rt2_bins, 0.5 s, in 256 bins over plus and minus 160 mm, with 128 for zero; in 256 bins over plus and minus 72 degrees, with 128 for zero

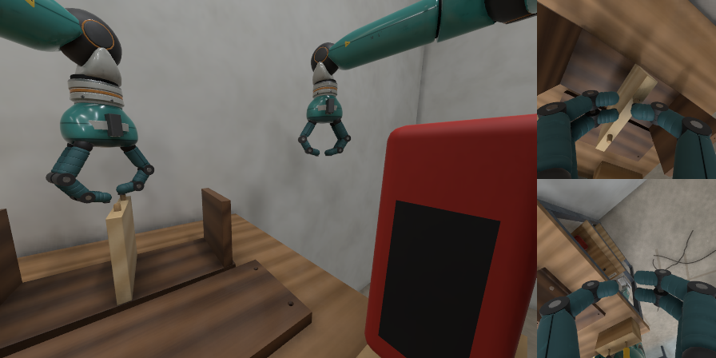R 487 -443 209, 0 -1 -100, -52 -85 1, 17, tips 0 -18 130, 12 17 130, -12 17 130. L 558 -5 141, 3 -2 -100, 48 -88 3, 13, tips 0 14 125, 12 -17 131, -12 -16 131. Base. Camera 173 -53 215, 82 -56 -14, -57 -83 0

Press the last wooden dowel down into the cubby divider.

0 128 128 128 128 128 128 220 128 128 128 128 128 128 128 128 128 128 128 128 128 128 128 196 128 132 130 128 128 128 128 128 128 128 128 128
